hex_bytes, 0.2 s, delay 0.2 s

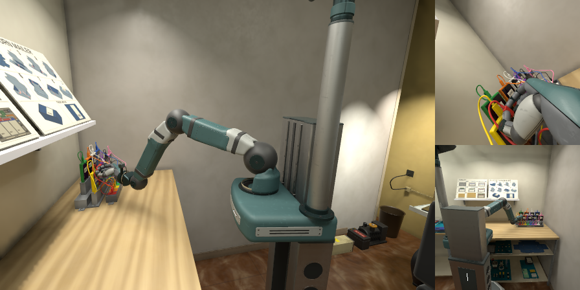R -575 344 967, -97 5 -24, -25 -17 95, 0, tips 16 36 106, 18 59 109, 7 43 71. Base. Camera 501, 1 20 98, 100 -3 0

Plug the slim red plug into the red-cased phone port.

8207D17F081B7FC8CDFFF800800800800800800800800800800800800
